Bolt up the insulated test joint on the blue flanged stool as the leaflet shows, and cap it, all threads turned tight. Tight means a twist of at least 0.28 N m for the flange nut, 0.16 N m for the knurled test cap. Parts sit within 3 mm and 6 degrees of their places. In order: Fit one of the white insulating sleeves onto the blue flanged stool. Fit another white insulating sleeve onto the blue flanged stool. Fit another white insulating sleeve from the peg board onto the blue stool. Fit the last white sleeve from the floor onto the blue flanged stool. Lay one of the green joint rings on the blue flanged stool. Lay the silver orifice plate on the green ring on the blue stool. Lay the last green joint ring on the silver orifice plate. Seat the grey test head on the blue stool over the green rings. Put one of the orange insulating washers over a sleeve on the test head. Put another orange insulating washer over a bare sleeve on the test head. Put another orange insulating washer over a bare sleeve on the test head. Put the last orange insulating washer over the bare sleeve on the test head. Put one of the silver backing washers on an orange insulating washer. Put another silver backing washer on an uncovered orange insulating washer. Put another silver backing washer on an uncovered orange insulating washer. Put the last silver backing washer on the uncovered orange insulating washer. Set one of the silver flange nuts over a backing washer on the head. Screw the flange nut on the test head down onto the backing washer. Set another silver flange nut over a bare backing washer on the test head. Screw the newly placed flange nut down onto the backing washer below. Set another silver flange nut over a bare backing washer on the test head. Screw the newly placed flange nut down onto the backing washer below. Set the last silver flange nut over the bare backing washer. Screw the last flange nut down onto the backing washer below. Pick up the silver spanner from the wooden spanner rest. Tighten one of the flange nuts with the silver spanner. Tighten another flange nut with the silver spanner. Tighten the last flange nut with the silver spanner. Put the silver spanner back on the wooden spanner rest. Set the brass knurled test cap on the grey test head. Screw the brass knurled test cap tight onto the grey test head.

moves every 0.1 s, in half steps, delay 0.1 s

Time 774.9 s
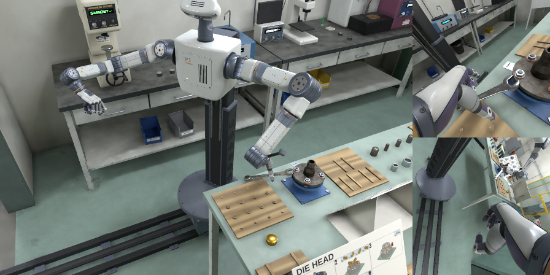C537 R357728595495597475598500481022t516521607i517572608m507544574r490540566l478539560e374697675 L569753518539592502491506401066t515508624i515398625m506457574r490460566l479461559e589649517

L498504504499504502500t500489502i500513502m500500499r500500499
L499504502498504504500t500498500i500504500m500499500r500499500
L499504502498504504500t500499499i500501499m500500501r500499500
L497504501498504504500i500500499m500500501r500500501
L496504503499504502500t500499499i500502499r500501500
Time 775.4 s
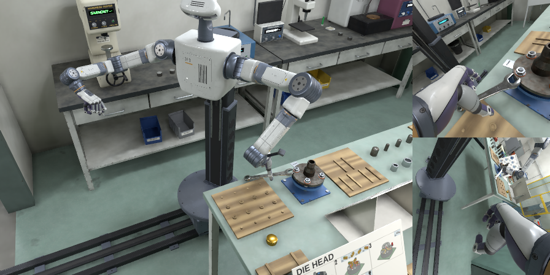C537 R357728595495597475598500481022t516521607i517572608m507544574r490540566l478539560e374697675 L569754519536593499487504401054t515501625i515407625m506457574r490459566l479461559e589649517

L496504503499504502500t500497499i500505496
L497502501499504502500t500495500
L499502502499504502500t500495497i500505492
L499504502499504502500t500493493
L498504504499504502500t500495493i500505493
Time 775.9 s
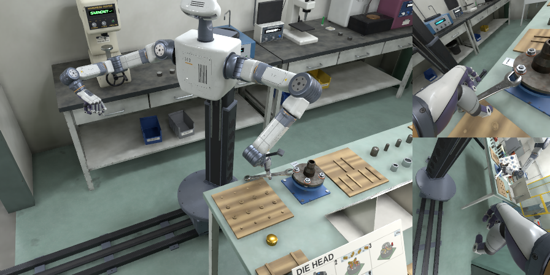C537 R357728595495597475598500481022t516521607i517572608m507544574r490540566l478539560e374697675 L568755519535594497483503401043t515494621i515416617m506457574r490460566l479461559e589649517

L496504503498504504500t500496494i500503495
L496504503498504504500t500495491i500505493
L499504502498504504500t500495492i500503494
L499504502499504502500t500496493i500504496
L497504501499504502500t501496496i501503499
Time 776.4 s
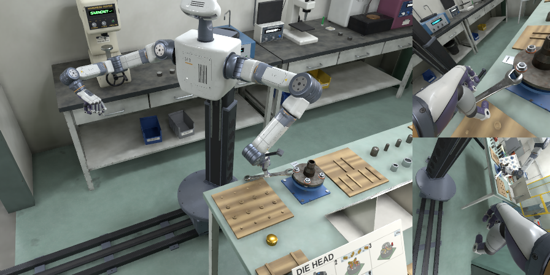C537 R357728595495597475598500481022t516521607i517572608m507544574r490540566l478539560e374697675 L567756520532594495480502402031t515486609i516422608m506457574r490460566l479461559e589650518

L496504503499504502500t501495498i501504500
L496504503499506502500t501495499i501505500
L498504504499504502500t500495500i500505500
L499504502498504504500i500505500
L499504502498504504500t500497500
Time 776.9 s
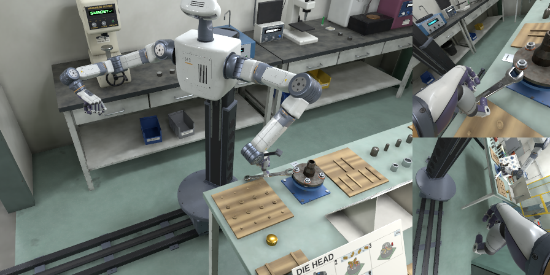C537 R356728595495597475598500481022t516521607i517572608m507544574r490540566l478539560e374697675 L567757520530595493476500403021t516479607i517429608m506457574r490460566l479461559e589650517

hold
hold
Lt501498499i501504499m500500499r500499499
Lt501494498i501507497m500500497r500500497l500500498
Lt500499499i500501499m500499500r500499500l500500501
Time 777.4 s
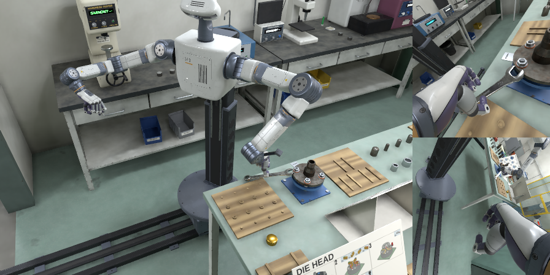C537 R356728595495597475598500481022t516521607i517572608m507544574r490540566l478539560e374697675 L567757520529595492475500403014t517475606i518435607m506457573r490460565l479461559e589650518

Lt500501500i499496501m500500501r500500501l500500501
Lt500502501m500500502
hold
hold
L503514499499498497500
L507528499500496496500
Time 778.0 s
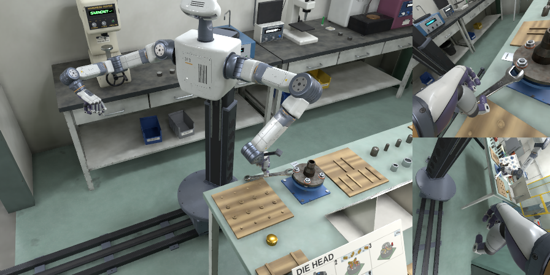C537 R356728595495597475598500481022t516521607i517572608m507544574r490540566l478539560e374697675 L567757520530595492475500403016t517475606i517431608m506457574r490460566l479461560e589650517

L510534498
L510530498
L507526499e472500484
L507522499e461490479
L504512497e466488484
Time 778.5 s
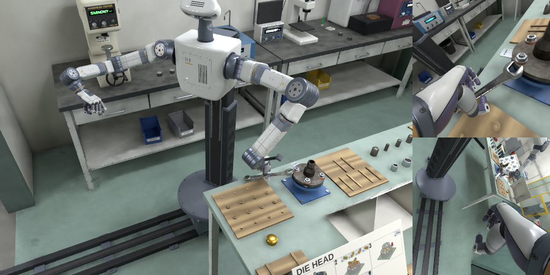C537 R357728595495597475598500481022t516521607i517572608m507544574r490540566l478539560e374697675 L569765520532595493477500403016t517475606i517431608m506457574r490460566l479461560e582652513

L501504498500498500500
hold
Lt501495500i501505500
hold
Lt500496500i500505500
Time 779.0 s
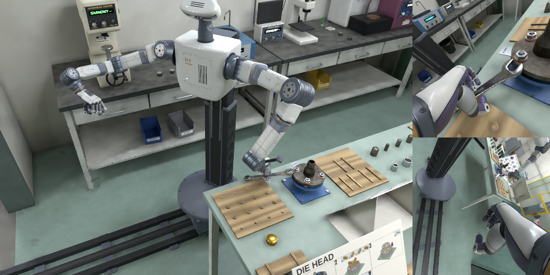C537 R357728595495597475598500481022t516521607i517572608m507544574r490540566l478539560e374697675 L569766519532595493478500403013t517473606i517433608m506457574r490460566l479461560e581651512

Li500505500
Lt500499500i501505500
Lt500498500i500503500
Lt500501499i500501499
Lt500497498i500504498m500500498r500500498l500500498
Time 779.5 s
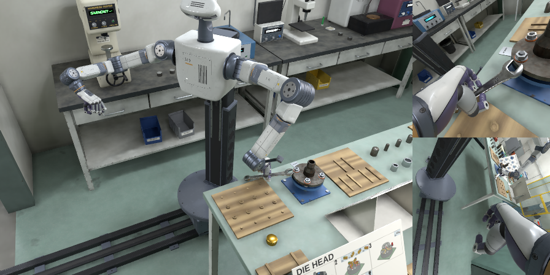C537 R356728595495597475598500481022t516521607i517572608m507544574r490540566l478539560e374697675 L569766520532595493478500403007t517470607i518438608m506457574r490460566l479461560e581651512

Lt501494497i502507496m500500497r500500497
Lt501493497i502508496m500500497r500500497l501500497
Lt501492497i502509496m500500497r500500497
Li501508497m500500497r500500497l501499497
L502500501m500500497r500500497
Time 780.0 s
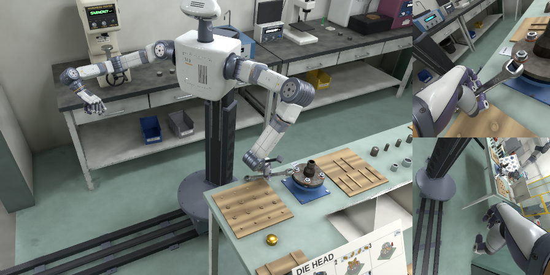C537 R356728595495597475598500480022t516521607i517572608m507544574r490540566l478539560e374697675 L569766519532595493478500403005t518469606i519440607m506457570r490460562l479461556e581651512

Lm500500497r500500497l500500498
Lm500500497r500499497l500500498
hold
L502498501m500500497r500499498l500499498
L500494500
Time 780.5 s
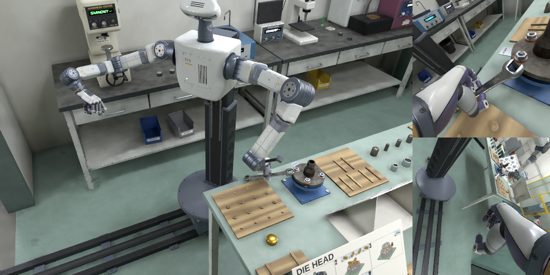C537 R356728595495597475598500481022t516521607i517572608m507544574r490540566l478539560e374697675 L569765520532595493478500403005t518468607i519439607m506456565r490459558l479460553e581651512

L497488501
L496482500m500499499r499499499l500499499
L493480501
L493478501
L494472499501500507500
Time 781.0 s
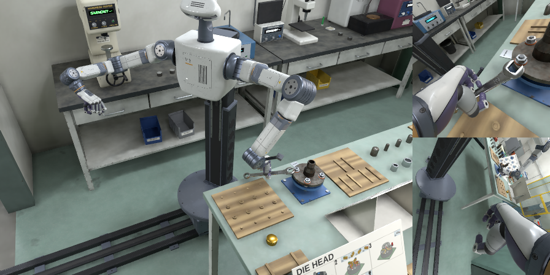C537 R357728595495597475598500481022t516521607i517572608m507544574r490540566l478539560e374697675 L568762520532595493478500403006t518468607i519440607m506456563r490458556l478458551e582648514

L496464498503500517500
L498458499506500525500
L500454500508500530500
L500454500509500533500e577496566
L498456499508500535500
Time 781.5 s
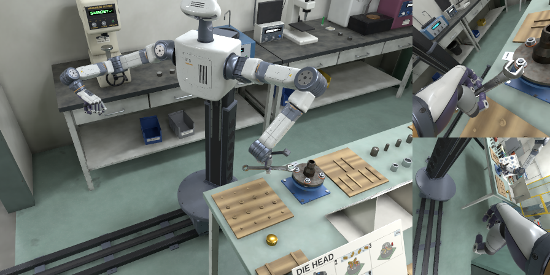C537 R357728595495597475598500480022t516521607i517572608m507544574r490540566l478539560e374697675 L567752520511599498478500403006t518468607i519440607m506456563r490458556l478458551e599646526

L496462498506500529500
L496470498505500522500
L499480497503500512500
L501490498502500505500
hold
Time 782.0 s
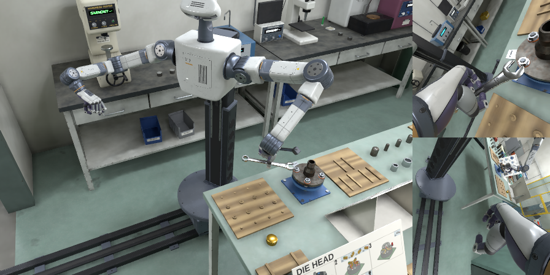C537 R356728595495597475598500480022t516521607i517572608m507544574r490540566l478539560e374697675 L566746520494600501478500403006t518468607i519440607m506456563r490458556l478458551e605644533

hold
hold
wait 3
Le508508506
Le514520509
Le518528513
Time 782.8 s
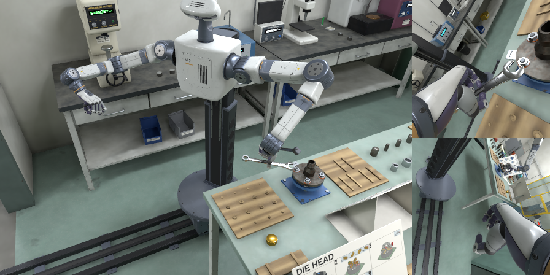C537 R356728595495597475598500481022t516521607i517572608m507544574r490540566l478539560e374697675 L566746519494600502478500403006t518469607i519440607m506455563r490458556l478458551e606645534

Le518528513
L497500496500496500500
L495498491500492500500
L493500483500482500500
L488498474500472500500t501492495i501507498r500499499
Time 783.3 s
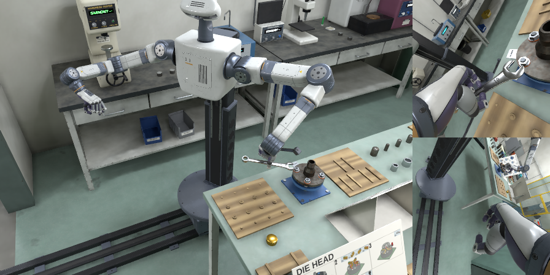C537 R356728595495597475598500480022t516521607i517572608m507544574r490540566l478539560e374697675 L565746518494600501483500401006t518468607i519440607m506455563r490458556l478458551e609650536

L485500466500462500500
L483500461498460499500
L484500459499458497500
L483498461501458498500
L483500461500458500500
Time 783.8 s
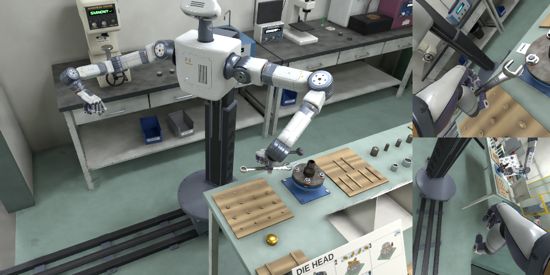C537 R357728595495597475598500481022t516521607i517572608m507544574r490540566l478539560e374697675 L561746509495600499516500401006t519468607i519439608m506456563r490457556l478458551e611660537

L487500458500458500500
L489498457498456499500
L494498457500458500500e500522504
L497498456500458500500
L497500456500458500500
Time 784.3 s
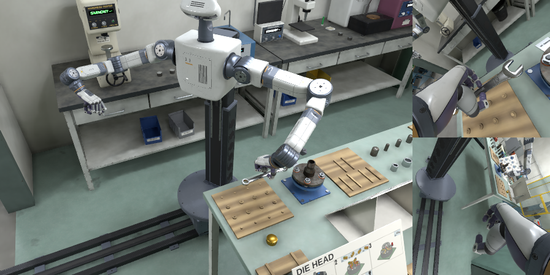C537 R357728595495597475598500480022t516521607i517572608m507544574r490540566l478539560e374697675 L559746498495600498551501414006t519468607i519439608m506456563r490457556l478458551e612669538

L498500457500458500500
L498500457500458500500
L498498457500458500500
L499498455498458499500
L498498457500458500500
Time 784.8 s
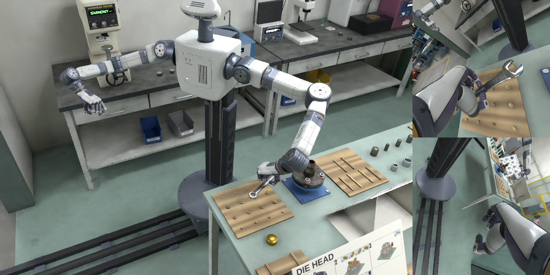C537 R357728595495597475598500481022t516521607i517572608m507544574r490540566l478539560e374697675 L559746489496600497575501434006t519468607i519439608m506456563r490457556l478458551e612673539

L498500457500458500500
L498498457500458500500e499520502
L499498455500458500500e499516502
L498500457500458500500
L498500457500458500500
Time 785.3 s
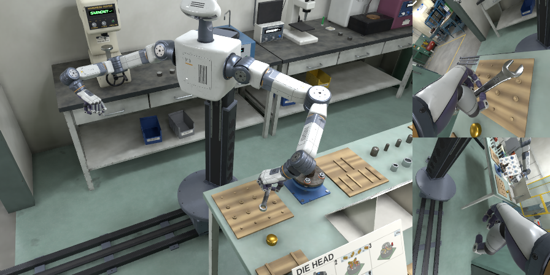C537 R357728595495597475598500481022t516521607i517572608m507544574r490540566l478539560e374697675 L558746477498600497595501469006t519468607i519439608m506456563r490457556l478458551e611676539

L498498457501458498500
L499498455499458497500
L498498457498458499500
L498500457500458500500
L498500457500458500500
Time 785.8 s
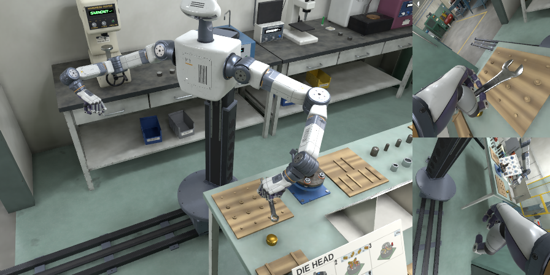C537 R357728595495597475598500481022t516521607i517572608m507544574r490540566l478539560e374697675 L558746467500600497600500504006t519468607i519439608m506455563r490457556l478458551e611678539

L498502457500458500500
L500506458500458500500
L502510459500458500500
L505512458500458500500
L505514458497458501500
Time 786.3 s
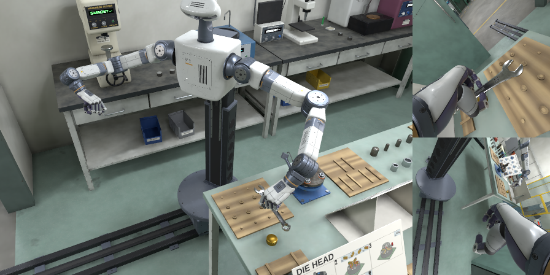C537 R357728595495597475598500481022t516521607i517572608m507544574r490540566l478539560e374697675 L559748456501600498592500539006t519468607i519439609m506455563r490457556l478458551e610682538

L504514460499458502500
L503514461500458500500
L504514460500458500500
L504514460500458500500t500492495i501508496
L506514461499456502500
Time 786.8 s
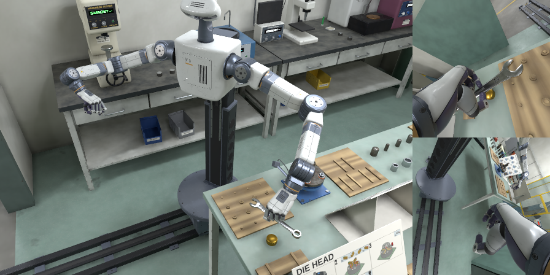C537 R357728595495597475598500481022t516521607i517572608m507544574r490540566l478539560e374697675 L560751446501600498572501569006t519468607i518439609m506455563r490457556l478458551e607686536

L503514461500458500500
L506516461498458499500t500495496i501506497r500500501
L504514460498458499500
L504514460500456500500t499495496m500500501l501500501
L504514460500458500500
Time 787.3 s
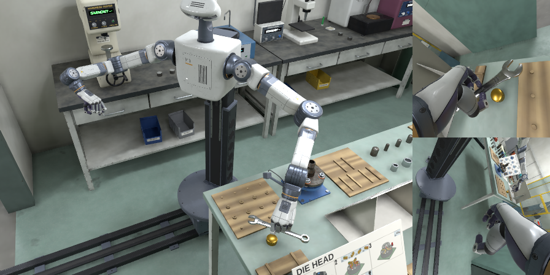C537 R357728595495597475598500481022t516521607i517572608m507544574r490540566l478539560e374697675 L560755437501600498546501589006t519468607i518439608m506455563r490457556l478458551e603690534

L504514460500458500500
L505516462500458500500
L503514461499458502500
L504514460500458500500
L504514460500458500500
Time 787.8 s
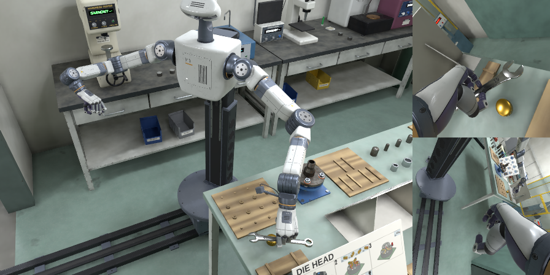C537 R357728595495597475598500481022t516521607i517572608m507544574r490540566l478539560e374697675 L561759428500600499512501599006t518468607i518439608m506455564r490457557l479458552e595698529

L504514460500456500500
L505516462500458500500
L503514461500458500500
L505514462500460500500
L504512464500462500500
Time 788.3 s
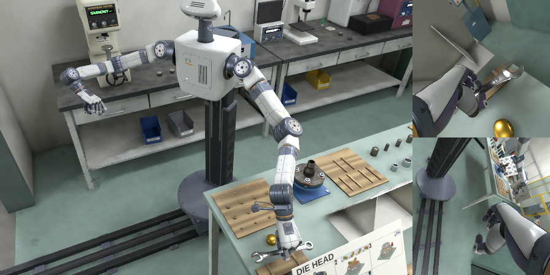C537 R357728595495597476598500481022t516521607i517572608m507544574r490540566l478539560e374697675 L563763417499600500473500596006t518468607i518439608m506455564r490457557l479458552e578703520

L503510475501472498500t500497498i501504498m500500502r500501502l500501502
L501506485498482499500
L501502494498492499500m500501503r500501503l500501502
hold
hold
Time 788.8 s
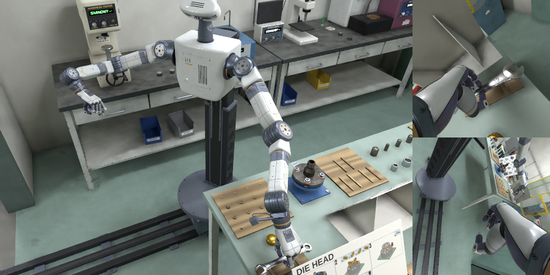C537 R357728595495597475598500481022t516521607i517572608m507544574r490540566l478539560e374697675 L563765413500600499460500591006t518468607i518439609m506456567r490459560l478460554e570703517

hold
Lm500500501l501500501
hold
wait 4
L500512500
L503524499
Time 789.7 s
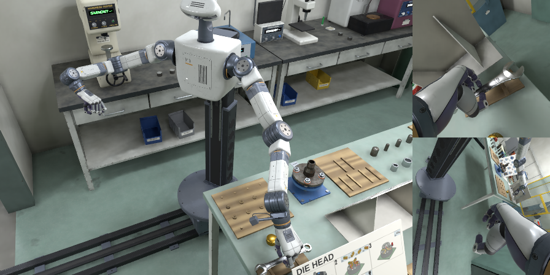C537 R357728595495597475598500481022t516521607i517572608m507544574r490540566l478539560e374697675 L563765413500600499460501592006t518468607i518439609m506457568r490459561l479460555e569703517

L502532501
L502530501502500501500
L500526500
L500518500
L500510500
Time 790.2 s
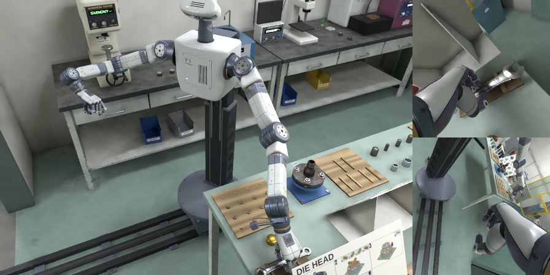C537 R357728595495597475598500481022t516521607i517572608m507544574r490540566l478539560e374697675 L563772413499600500460499592006t518468607i518439609m506457568r490459561l479460555e565704516

hold
hold
hold
hold
Lt500499499i500502499
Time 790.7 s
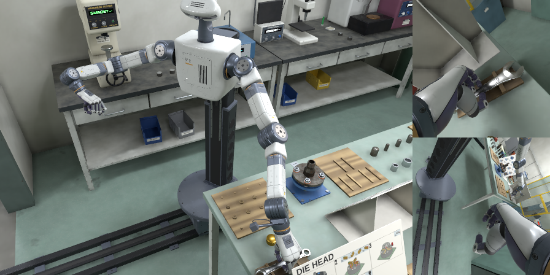C537 R357728595495597475598500481022t516521607i517572608m507544574r490540566l478539560e374697675 L563773413500600500460500592006t518468607i518439608m506457568r490459561l479460555e565704516

Lt501500500i500501500
Lt500502500i500498500
Lt500505501i500496500
Lt499509500i499490499m500500502r500500501l500500501
Lt499507500i499492499m500500504r500501503l500501502
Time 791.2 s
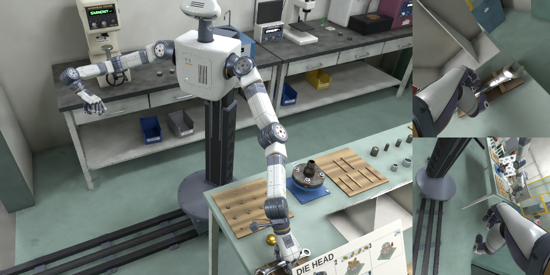C537 R357728595495597475598500481022t516521607i517572608m507544574r490540566l478539560e374697675 L564773413500600500460500592014t518474607i518433608m506457569r490459561l479460555e565704516

Lt499503499i499496499m500500504l500501503
Lm500500503r500501503
Lm500500502r500500502l500500502
Lr500500502
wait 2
L500490500
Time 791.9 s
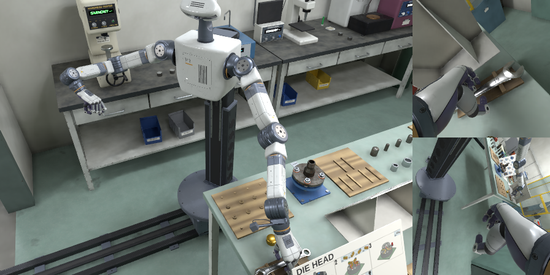C537 R357728595495597475598500481022t516521607i517572608m507544574r490540566l478539560e374697675 L564773413499600500460500592019t517477606i517429607m506457574r490460566l478461559e565704516

L500476500
L500456500
L500442500
L500442500e529480500
L500454500501500498500
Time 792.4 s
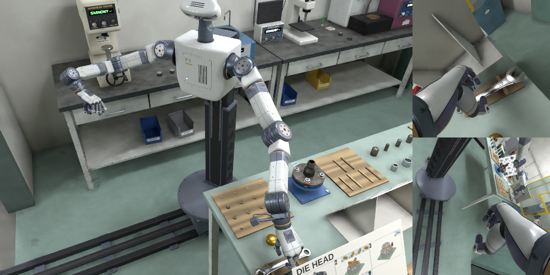C537 R357728595495597475598500481022t516521607i517572608m507544574r490540566l478539560e374697675 L563763413500600500460500592019t517477606i517429607m506457574r490460566l478461559e570702516

L500474500
L500490500
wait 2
L500500500
Lt500500501i500499502m500500501
Lt501505509i500492511m499499512
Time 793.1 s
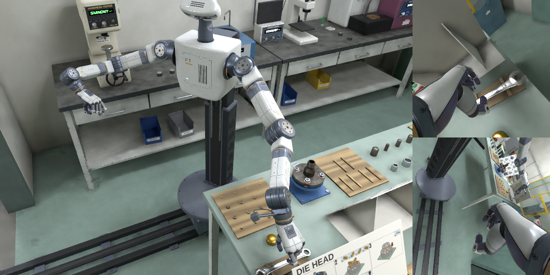C537 R357728595495597475598500481022t516521607i517572608m507544574r490540566l478539560e374697675 L564759413500600500460500592019t517477606i517429607m506457574r490460566l478461559e572701516

Lt502518516i501479517m499485535
Lt499529515i505474514m499463546
Lt500528507i505477504m501443535
Lt498517500i505491500m501453515
Lt498507499i503494499m501473502
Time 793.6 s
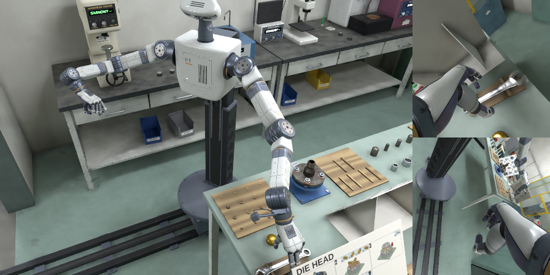C537 R357728595495597475598500481022t516521607i517572608m507544574r490540566l478539560e374697675 L564759413500600500460500592088t517508624i521398625m505410626r490460566l478461559e572701516

hold
Lt499501500
hold
hold
L499500511500506500500t500497501i500504501m500501500
L496498522500512500500t500488503i500509503m500506501r500500499l501500499
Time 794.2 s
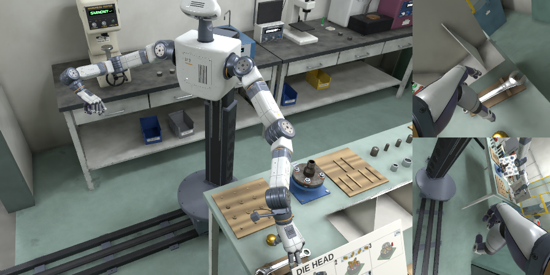C537 R356728595495597475598500481022t516521607i517572608m507544574r490540566l478539560e374697675 L563759413500600500460500592096t515512623i524394624m506394625r490460566l478461559e572701517

L496498531500516500500t500496501i500504501m500505500r500500501l501500501
L493498532499518502500t500491502i500507501m500505500r500500499l501500500
L496500531499518502500t500479502i499512501m500510500r500499498l500500498
L494500531500518500500t500498499i500497498m500504499r500500501l500500501
L494498531502518501500i501491497m500502500r500500501l500500501
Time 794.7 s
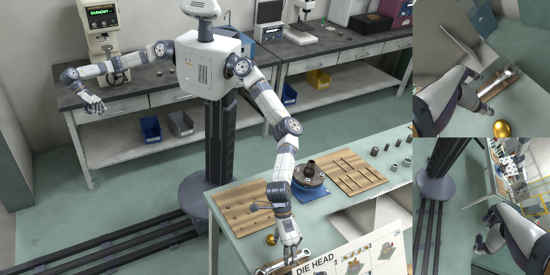C537 R357728595495597475598500481022t516521607i517572608m507544574r490540566l478539560e374697675 L562759420500600500473500596069t515493627i523412629m506405626r490459564l479461558e584702523

L494498531502518501500t500508498i501495497m500502500
L496498531500518500500t500499500i500495499m500504500
L494500531500516500500t500483501i500501500m500510499r500500498l500500498
L494498531499516502500t500496500i500503499m500503500r500500501l500501500
L494498531501518503500t500500499i500506498m500503500r500500501l500500501
